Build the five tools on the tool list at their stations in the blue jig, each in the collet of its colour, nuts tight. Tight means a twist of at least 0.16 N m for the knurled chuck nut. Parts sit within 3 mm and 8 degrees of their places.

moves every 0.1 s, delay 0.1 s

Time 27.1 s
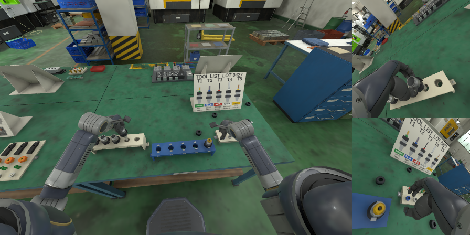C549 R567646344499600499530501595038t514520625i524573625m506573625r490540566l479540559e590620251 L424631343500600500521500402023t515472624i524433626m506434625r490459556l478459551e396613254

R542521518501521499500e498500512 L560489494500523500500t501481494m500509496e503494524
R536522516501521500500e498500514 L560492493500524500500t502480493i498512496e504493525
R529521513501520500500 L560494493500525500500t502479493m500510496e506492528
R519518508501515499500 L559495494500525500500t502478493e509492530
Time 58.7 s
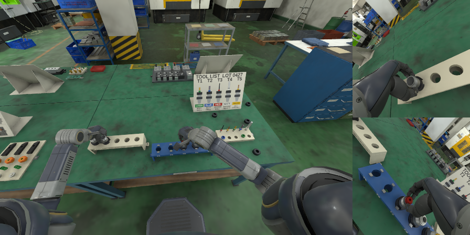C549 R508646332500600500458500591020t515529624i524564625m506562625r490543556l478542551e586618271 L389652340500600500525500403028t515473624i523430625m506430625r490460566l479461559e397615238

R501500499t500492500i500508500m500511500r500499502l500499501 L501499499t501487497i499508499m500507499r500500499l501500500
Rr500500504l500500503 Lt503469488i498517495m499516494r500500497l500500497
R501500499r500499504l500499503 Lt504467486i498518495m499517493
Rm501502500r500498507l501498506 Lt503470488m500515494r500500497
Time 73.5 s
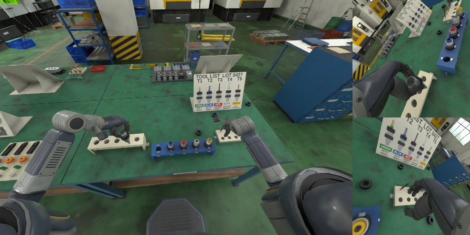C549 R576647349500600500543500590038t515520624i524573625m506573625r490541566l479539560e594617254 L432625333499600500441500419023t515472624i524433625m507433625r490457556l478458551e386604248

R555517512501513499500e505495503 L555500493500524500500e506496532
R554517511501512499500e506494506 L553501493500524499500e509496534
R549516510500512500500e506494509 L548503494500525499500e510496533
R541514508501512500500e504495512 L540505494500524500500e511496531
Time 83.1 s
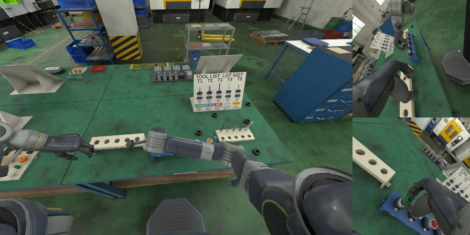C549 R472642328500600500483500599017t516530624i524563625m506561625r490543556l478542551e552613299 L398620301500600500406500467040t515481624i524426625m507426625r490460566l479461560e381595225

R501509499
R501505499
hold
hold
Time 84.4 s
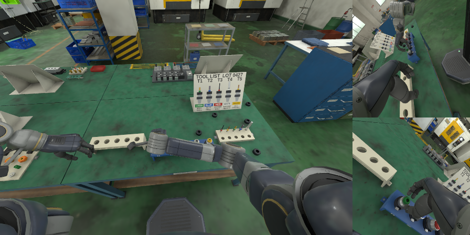C549 R472643329500600500481500598027t516525624i524568626m506567625r490543556l478541551e554613298 L398620301500600500406500467040t515481624i524426625m507426625r490460566l479461560e381595225

R543492523499480501500r500499503e551497489
R547498526500476501500m500505500r500497504l500500502
R548504527500475500500r500498503l500500502
R548509527500475500500r500499503
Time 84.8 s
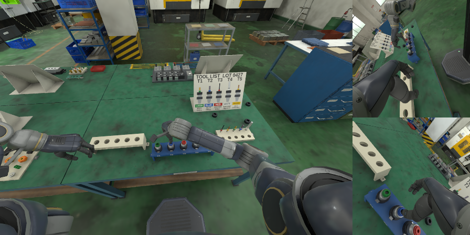C549 R489640338500600499454501589055t516512624i524582626m506581626r490541562l479539556e574611293 L398620301500600500406500467040t515481624i524426625m507426625r490460566l479461560e381595225

R546514526500475500500r500500502e539484487
R545518525500475500500l500500502
R545521525500475500500r500501502
R545523525500475500500
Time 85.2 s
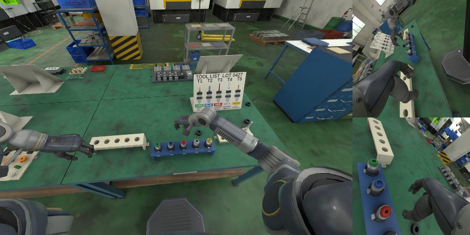C549 R509646350501600499424501565056t516512624i524582626m506583625r490540565l478539558e591605288 L398620301500600500406500467040t515481624i524426625m507426625r490460566l479461560e381595225

R545523525500475500500l501500501
R543523524500474500500
R537522521501474501500
R531519518501475501500
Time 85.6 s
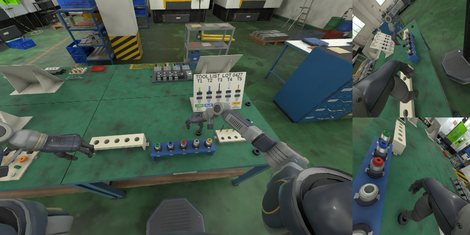C549 R529657362501600499405501532056t516512624i524582626m506583625r490541566l479539559e593601290 L398620301500600500406500467040t515481624i524426625m507426625r490460566l479461560e381595225

R522517512501481500500
R514514507501488500500
R507508502500494500500
hold
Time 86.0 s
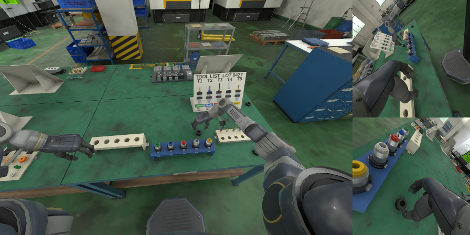C549 R539665368500600500400500503056t516512624i524582626m506583625r490541566l479539559e586598298 L398620300500600500406500467040t515481624i524426625m507426625r490460566l479461560e381595224

hold
hold
R500504499t499503500i499497500m500497500
R500510499t500507500r500500499
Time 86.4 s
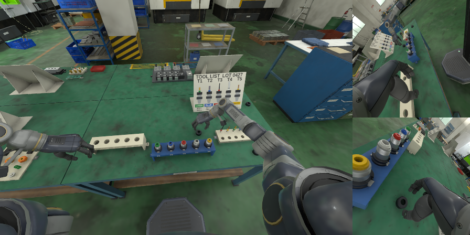C549 R540665368500600500400500502056t516512624i524582626m506583625r490541566l479539559e585598299 L398620300500600500406500467040t515481624i524426625m507426625r490460566l479461560e381595225

R500519499t500502500
R500525499t500508499i500496499m500496499
R500520498t500498500i500500499m500499500
R500512498501500499500i500501500
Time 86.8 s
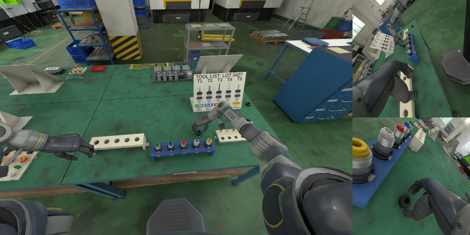C549 R540673368500600500400500502048t515516624i523578626m506579625r490541566l479539559e581600300 L398620300500600500406500467040t515481624i524426625m507426625r490460566l479461560e381595225

R501508499
R501505499m500501500
hold
hold
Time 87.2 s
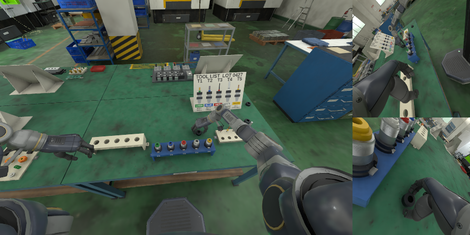C549 R540678368501600500400501502050t515514624i523579626m506579625r490541566l479539559e579601300 L398620300500600500406500467040t515481624i524426625m507426625r490460566l479461560e381595225

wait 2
Rt500504500i500496500m500496500
Rt500511500i500489500m500489500
Rt500512499i500495499m500495499r500500499l500500499
Rt500502500i500499500m500498500r500499500l500500501
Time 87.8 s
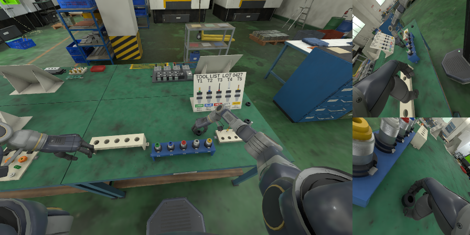C549 R540678368501600500400501502038t515520624i523573626m506573626r490541566l479539559e579601300 L398620300500600500406500467040t515481624i524426625m507426625r490460566l479461560e381595225

Rt500507499i500494499m500495499l501500500
Rt502524494i499484497m499485496r500500498l500500498
Rt504540484i498476493m499478492r500500497
Rt505544481i497477493m499479491l500500497
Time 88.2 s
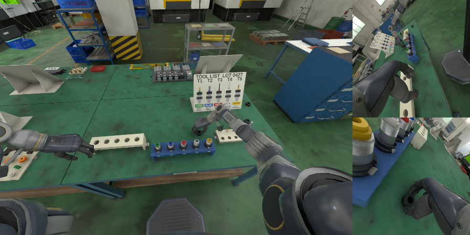C549 R540678368501600500400501502034t515522624i524571625m506570625r490540565l479539558e579601300 L398620300500600500406500467040t515481624i524426625m507426625r490460566l479461560e381595224

Rt505541483m500480492r500500497l501501497
R500494499t504537486i497479494m500482493r500500497e503495502
R498486498500498501500t504532488i498482495m500484494l501501498
R488477491500489500500t503527491i498485496m499487495r500500497l500500498
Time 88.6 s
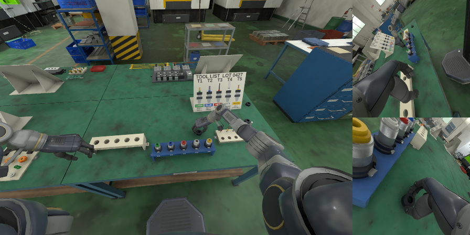C549 R539676368501600500400501501033t515523624i524571625m507570625r490540561l479540555e580601300 L398620300500600500406500467040t515481624i524426625m507426625r490460566l479461560e381595224

R475471483500479500500t502522494i499487497m499489497l500500498
R465467478500470500500t501518496i499489498m500491498r500501497l500500498
R460467475500465500500t501516496i499490498m500493498l500501498
R458467474500464500500t501515497i499491498e480482522
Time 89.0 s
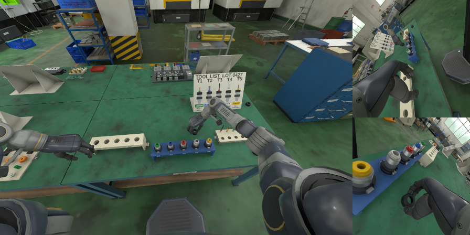C549 R527663361500600501406501466034t515522624i524571625m506570626r490540558l479540552e580597303 L398620300500600500406500467040t515481624i524426625m507426625r490460566l479461560e381595224

R457467474499464500500t501514497i499492498m500494498r499501499e474480523
R458467474499464500500t502518496i498490498m500492497l500501499e467481522
R458467474499464500500t502522495i498489498m500491497r500501499e463481519
R458468474499464500500t502524494i498488498m500490497r500502499e458479518
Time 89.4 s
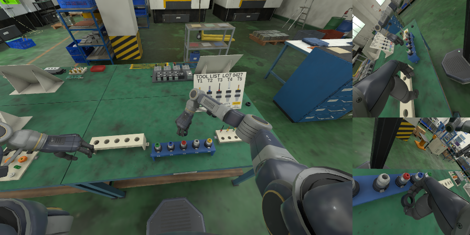C549 R508649350500600501439501421034t515521624i524571625m506570625r490541557l478542551e569589312 L398620300500600500406500467040t515481624i524426625m507426625r490460566l479461560e381595224

R458470473500464500500i499488497e454480515
R455479472500464500500t502522494e447484509
R453490471499464500500t502521495e439487503
R457498473499464500500e437488497
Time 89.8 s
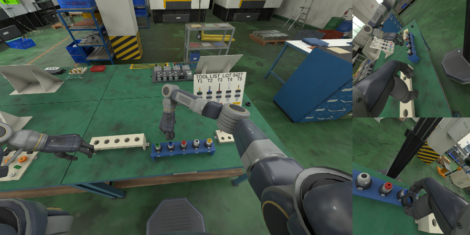C549 R488638338500600501491501400034t515522624i524571626m507570625r490543556l478542551e549581319 L398620300500600500406500467040t515481624i524426625m507426625r490460566l479461560e381595224

R464502477500466501500t502520495i498489497m499491497
R474504482500474501500t502519495i498490498
R484505488500483500500
R493503494501492500500t503521495i498489498
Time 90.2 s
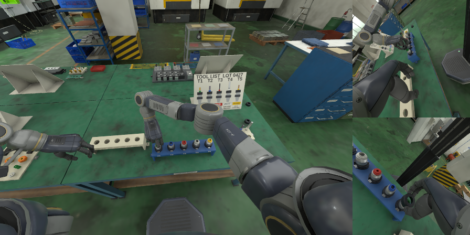C549 R473640329500600500536500407034t515522624i524571626m506570625r490543556l478542551e526577317 L398620300500600500406500467040t515481624i524426625m507426625r490460566l479461560e382595225

hold
Rt502522495i499488497m500490497
hold
R501499499500500500500t501521495m500491497
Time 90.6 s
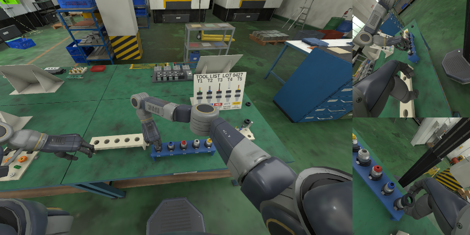C549 R472640329500600500540501408034t516522624i524571626m506570625r490543556l478542551e522577315 L398620300500600500406500467040t515481624i524426625m507426625r490460566l479461560e381595225

R501501498t501520495
R500503497
R501506497t501519495i498489497m500492497
R502507498
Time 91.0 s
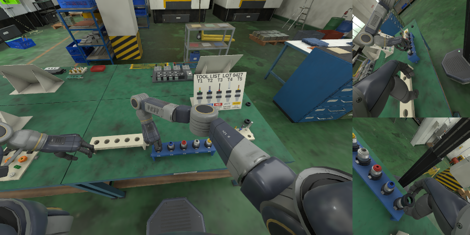C549 R471642328500600500540500408034t516521625i524571626m506570625r490543556l478542551e522578315 L398620300500600500406500467040t515481624i524426625m507426625r490460566l479461560e381595225

R501508499
R501508499t502522494
R501507499t502524493i499488497m500490497
R501505499t502525493i499487497
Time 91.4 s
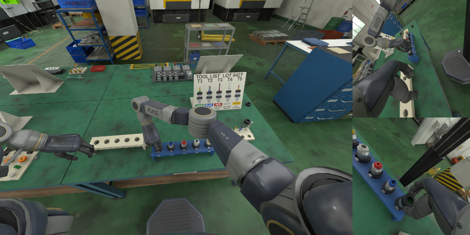C549 R471646328500600500540500408034t515522624i524571625m506570625r490543556l478542551e521579314 L398620300500600500406500467040t515481624i524426625m507426625r490460566l479461560e381595225

Rt502525493i498486497m500489496
hold
Rt502524493
hold
R501500499500504500500t502523494i499487497
R501500499500523500500
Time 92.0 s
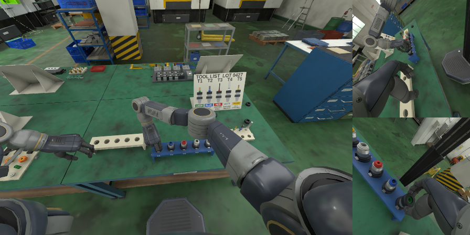C549 R471646328500600500539500408034t515522624i523571626m506570625r490543556l478542551e520580314 L398620301500600500406500467040t515481624i524426625m507426625r490460566l479461560e381595225

R502501499500544501500e541512511
R502501500500554501500
R502500500500556500500t502522494m500490497
R502501500500556500500t502521495e559523495
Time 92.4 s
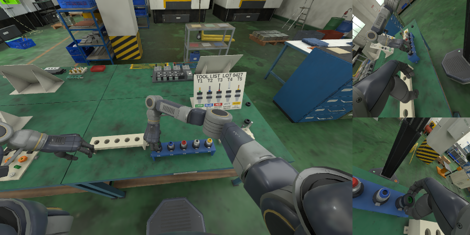C549 R471646329500600501474501403034t515522624i524571626m506570625r490543556l478542551e536585317 L398620301500600500406500467040t515481624i524426625m507426625r490460566l479461560e381595225

R502501500501555500500
R502501500501554500500e551520485
R502501500500553501500
R502501500500549501500
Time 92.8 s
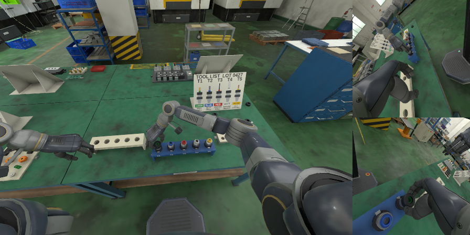C549 R471647329501600501411501455034t515522624i524571626m507570625r490543556l478542551e560594313 L398620301500600500406500467040t515481624i524426625m507426625r490460566l479461560e381595225

R502501500501545500500e525510486
R502501500501543500500
R502501499500543500500
R502501499500543500500t503520495i498488497m499491497
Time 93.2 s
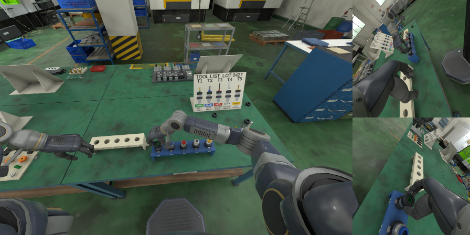C549 R471647329501600500403501522034t515522624i524571626m507570625r490543556l478542551e572600306 L398620301500600500406500467040t515481624i524426625m507426625r490460566l479461560e381595225

R502501499500545500500
R502501499500550500500
R502501499500553499500t503522494e463520490
R502500499500555499500
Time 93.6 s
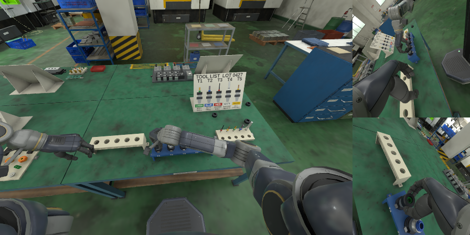C549 R471647329500600499442500582034t515522624i524571626m506570625r490543556l478542551e566610298 L398620301500600500406500467040t515481624i524426625m507426625r490460566l479461560e381595225

R502501499500556499500t503523494i498487497m500490497e449506500
R502501499500556499500
R502500499501541498500
R502500499501518498500
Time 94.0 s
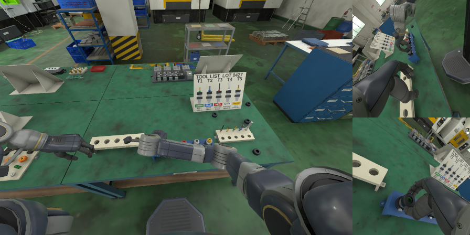C549 R472647329499600499520501598034t516521624i524571625m506570625r490543556l478542551e546614297 L398620301500600500406500467040t515481624i524426625m507426625r490460566l479461560e381595225

R502500499500504499500
hold
Rt502522494i498488497m500491497
Rt501511498i499494499m500496499
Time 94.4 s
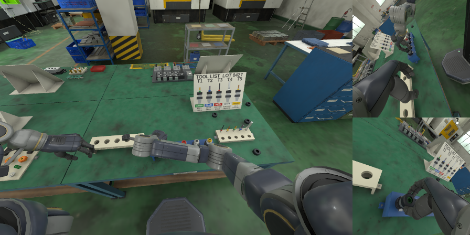C549 R472647329500600500528500596034t516521624i524571625m506570625r490543556l478542551e541614297 L398620301500600500406500467040t515481624i524426625m507426625r490460566l479461560e381595225

R501500499499499500500t499500500i500501500m500501500
R502500499499498500500t500499500i500502500m500502500
R502501499500498500500t500498500i500503500m500503500
R501501499500485499500t500497500i500504500m500504500e514499503
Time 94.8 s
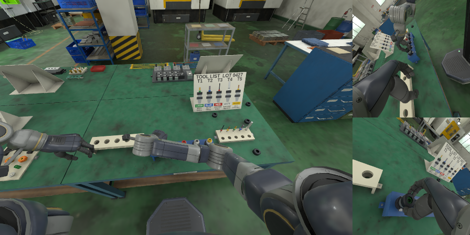C549 R472647329500600499527501596038t516519625i524573626m506571625r490543556l478542551e541614297 L398620301500600500406500467040t515481624i524426625m507426625r490460566l479461560e381595225

R501500499500464500500t499496500i500504500m500505500r500499502l500499502
R502499499500450500500t499498500r500499504l500499503e547500500
R502499498500446500500r500497505l501498506
R501499498500446501500r500499506l500499504e545488504
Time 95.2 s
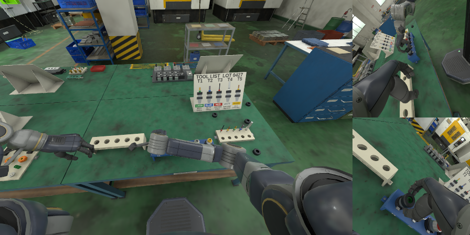C549 R472647329501600499470501595046t515516625i524577626m506576625r490542559l478541553e554614297 L398620301500600500406500467040t515481624i524426625m507426625r490460566l479461560e381595225

R501499498500446501500r500500504
R501499499500449501500r500501503l500500502
R500499500499454501500r500500502
R501499500499456500500
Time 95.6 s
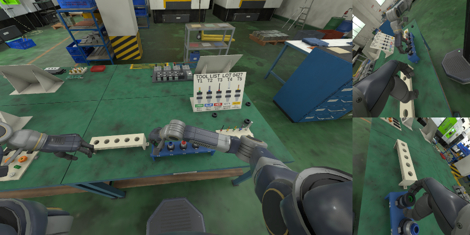C549 R472647328501600500411501545046t515516625i524577626m506577625r490541564l478540557e570606301 L398620301500600500406500467040t515481624i524426625m507426625r490460566l479461560e381595225

R501498500500457501500r500499501l500500501
R500498500499458501500r500499501
R500498499499456501500l501500501
R500499499500451501500r500500501
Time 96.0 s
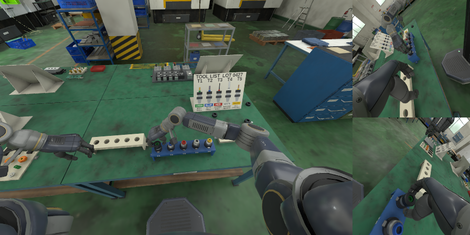C549 R472647329501600500402502481046t515516625i524577626m506577625r490540565l478540558e570597308 L398620300500600500406500467040t515481624i524426625m507426625r490460566l479461560e381595225

R500499499500448500500
R500499500500446500500l500499501e448478517
R500499500500445501500
R500499499500445500500
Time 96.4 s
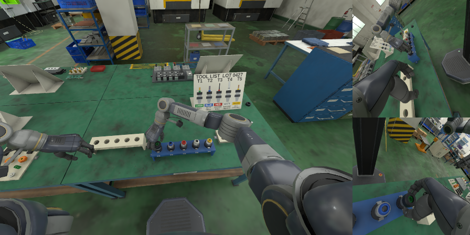C549 R472647329500600501446501416046t515516625i524577626m506577625r490540566l479539559e552590315 L398620300500600500406500467040t515481624i524426625m507426625r490460566l479461560e381595224

R500499498500445500500
R501499499500444500500e439478492
R501499499501451500500
R501498499501473499500
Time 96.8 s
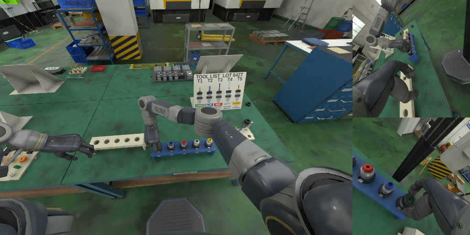C549 R471646329499600499526500404046t515516625i524577626m506577625r490540566l479539560e526581315 L398620300500600500406500467040t515481624i524426625m507426625r490460566l479461560e381595224

hold
hold
hold
hold
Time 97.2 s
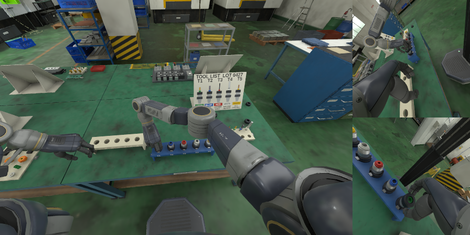C549 R472646329500600500540500408046t515516625i524577626m506577625r490540566l479539560e520579314 L398619300500600500406500467040t515481624i524426625m507426625r490460566l479461560e381595225

hold
hold
R501500498
hold
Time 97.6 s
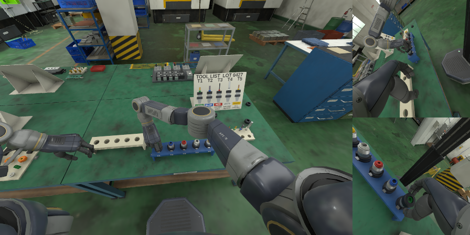C549 R471646329500600500540500408046t515516625i524577626m506577625r490540566l479539560e520579314 L398620300500600500406500467040t515481624i524426625m507426625r490460566l479461560e381595225

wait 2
Rt500502500i500498500m500498500
Rt500505500i500495500m500495500
Rt500505500i500494500m500495500
Rt500505500i500494500m500495500
Rt500505500i500499500m500501500
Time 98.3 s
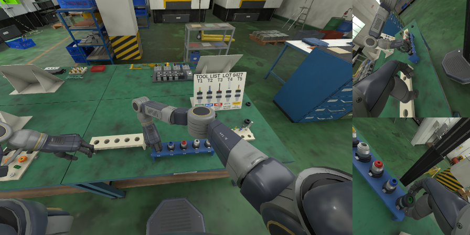C549 R471647329500600500540500408039t515520625i524573626m506574625r490540566l479539560e520579314 L398620300500600500406500467040t515481624i524426625m507426625r490460566l479461560e381595225

Rt500503499i500497499m500498499
Rt502521494i499489497m499490496r500500498l500501498
Rt504535487i498480494m499481493r500500497l501500497
Rt504539484i497478493m499479492
R502499499500516501500t504538485r500500497l501501497
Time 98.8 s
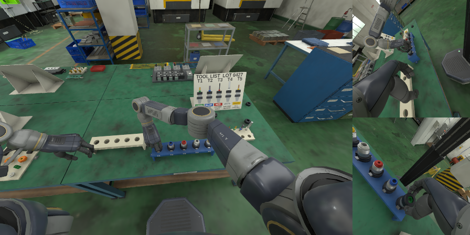C549 R471647329500600500540500408033t515524624i525571625m506572625r490540564l479539557e520579313 L398620300500600500406500467040t515481624i524426625m507426625r490460566l479461560e381595225

R502499499501540501500t504536486i497479494m500481493r500500497l501501498
R502499499500552500500t503534487i497480495m500482494l500500498e552515509
R502500499500555500500t503531489i497482495m500484495r500500497l500500498
R502500499500556500500t503527491i498485496m500486496l500500498e560520498
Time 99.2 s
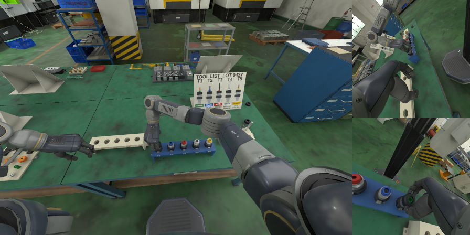C549 R472647329500600501481501402033t514524624i524571625m506572625r490540561l479540555e534583317 L398620300500600500406500467040t515481624i524426625m507426625r490460566l479461560e381595225

R502500499500556501500t503523493i498487497m500488496r500501497l500501498
R502500499500554500500t503520495i498488498m501489497l500501498e554519487
R502500499500553500500t502519495m500490497r500501498
R502500499501550500500t502518495i498489497
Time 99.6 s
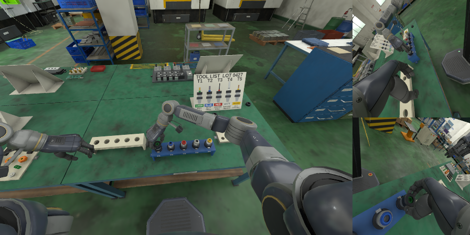C549 R472647329501600500414501449034t514523624i524571626m506572625r490541558l479541552e559592314 L398620300500600500406500467040t515481624i524426625m507426625r490460566l479461560e381595225

R502500499501545500500t502517496i498490497m500491497r499501499l500501499
R502500499501542500500t503518495i498489497m500490497r499501499e518506490
R502500498501541500500t503523494i498487497m500488496
R501500498500540500500t503526492i498485496m500486495r500501499
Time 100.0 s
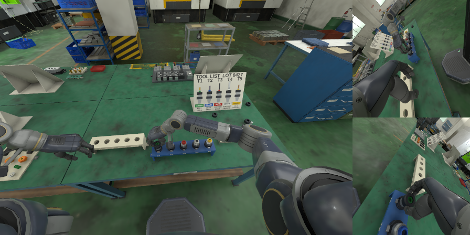C549 R472647328501600500401501516034t515523624i524572625m506572625r490542557l478542551e572597307 L398620300500600500406500467040t515481624i524426625m507426625r490460566l479461560e381595225

R501500498500542500500t503528491i498484496
R501500498500547499500r500501499
R501500498500552499500
R501500499501554499500e457518493
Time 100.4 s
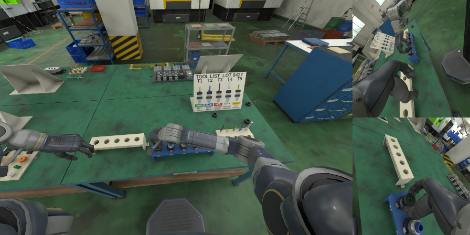C549 R471647328500600499434501575033t514523624i524571625m506572625r490543556l478542551e569607301 L398620300500600500406500467040t515481624i524426625m507426625r490460566l479461560e381595225

R501500499501555498500t504527492
R501500499500556498500e445503500
R501500499500550499500t504525492i498486496m500488496
R501499498501529499500t504524493i498487497
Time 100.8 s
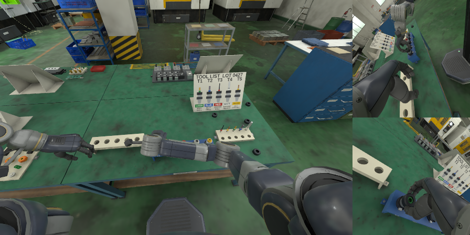C549 R471647328499600499511501599034t514523624i524571625m506571625r490543556l478542551e548613299 L398620301500600500406500467040t515481624i524426625m507426625r490460566l479461560e381595225

R501499498501510498500t504523494m500489497
hold
Rt504522494
Rt502516496i499491498m500492498
